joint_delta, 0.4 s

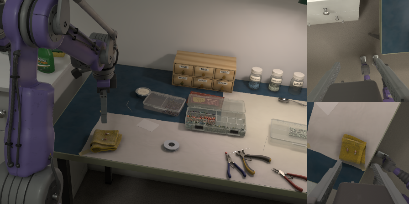R joints 2 13 118 0 82 70, 428 -192 144, 0 0 -100, -95 -31 0, 70. L joints -3 6 103 0 82 3, 427 151 230, 0 0 -100, 0 -100 0, 80. Torso joints 287. Camera -555 -506 838, 84 13 -53, 18 -98 5

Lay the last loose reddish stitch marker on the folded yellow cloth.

done
